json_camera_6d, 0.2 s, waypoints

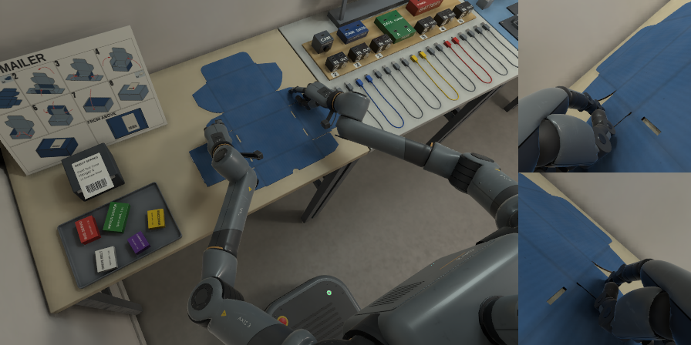R 154 -228 1167, -24 20 95, -57 -82 3, 0, tips 35 77 94, 30 112 120, 6 40 65, -13 37 59. L -124 -95 1082, -15 17 97, 32 94 -11, 0, tips 36 -77 95, 30 -111 120, 6 -40 64, -13 -38 60. Base. Camera 1791, 7 -42 -90
{"right": {"position": [0.154, -0.228, 1.167], "rotation": [-0.788, 0.529, -0.314, -0.566, -0.824, 0.033], "gripper": 0.000, "thumb": [0.035, 0.077, 0.094], "index": [0.030, 0.112, 0.120], "middle": [0.006, 0.040, 0.065], "ring": [-0.013, 0.037, 0.059]}, "left": {"position": [-0.124, -0.095, 1.082], "rotation": [0.934, -0.297, 0.197, 0.322, 0.940, -0.109], "gripper": 0.000, "thumb": [0.036, -0.077, 0.095], "index": [0.030, -0.111, 0.120], "middle": [0.006, -0.040, 0.064], "ring": [-0.013, -0.038, 0.060]}, "base": [0.000, 0.000, 0.000]}

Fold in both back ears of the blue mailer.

{"right": {"position": [0.160, -0.213, 1.162], "rotation": [-0.786, 0.533, -0.312, -0.574, -0.818, 0.049], "gripper": 0.000, "thumb": [0.035, 0.078, 0.094], "index": [0.029, 0.107, 0.122], "middle": [0.006, 0.040, 0.065], "ring": [-0.013, 0.037, 0.059]}, "left": {"position": [-0.119, -0.078, 1.078], "rotation": [0.933, -0.301, 0.199, 0.328, 0.937, -0.121], "gripper": 0.000, "thumb": [0.036, -0.078, 0.095], "index": [0.030, -0.108, 0.122], "middle": [0.006, -0.040, 0.064], "ring": [-0.013, -0.038, 0.060]}, "base": [0.000, 0.000, 0.000]}
